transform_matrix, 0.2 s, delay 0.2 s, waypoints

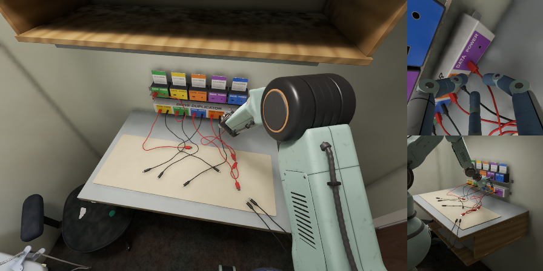R 673 175 943, 75 0 -66, -66 -3 -75, 27, tips 0 -22 146, 19 11 146, -18 10 146. Base. Head 8 50. Camera 46 221 1555, 64 9 -77, 14 -99 0
matrix: 0.018 -0.663 0.748 0.673 -1.000 -0.031 -0.003 0.175 0.025 -0.748 -0.663 0.943; gripper: 0.027; thumb: 0.000 -0.022 0.146; index: 0.019 0.011 0.146; middle: -0.018 0.010 0.146
base: 0.000 0.000 0.000
head: 0.141 0.871

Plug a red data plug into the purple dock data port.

matrix: 0.017 -0.657 0.754 0.631 -1.000 -0.028 -0.002 0.174 0.023 -0.754 -0.657 0.950; gripper: 0.026
